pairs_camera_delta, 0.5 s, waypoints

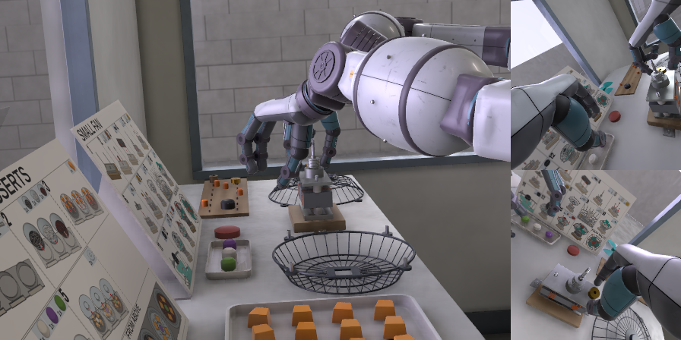R 114 -21 1409, 5 98 20, -100 6 -1, 20, tips 21 30 153, 23 85 155, 9 56 91. L 28 0 1190, -19 88 43, 68 44 -59, 40, tips 22 -28 153, 30 -88 154, 6 -88 154. Base. Camera 386, -5 -98 -20

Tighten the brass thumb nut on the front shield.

R: position x=-19 y=+1 z=+5 grip=-1 thumb thumb_x=+1 thumb_y=+0 thumb_z=+0 index index_x=+0 index_y=+0 index_z=+0 middle middle_x=+0 middle_y=-1 middle_z=+2 | L: position x=+0 y=+0 z=+0 grip=-1 thumb thumb_x=+0 thumb_y=+0 thumb_z=+0 index index_x=+0 index_y=+1 index_z=+0 middle middle_x=+0 middle_y=+1 middle_z=+0 | base forward=+0 left=+0 turn_left=+0.0
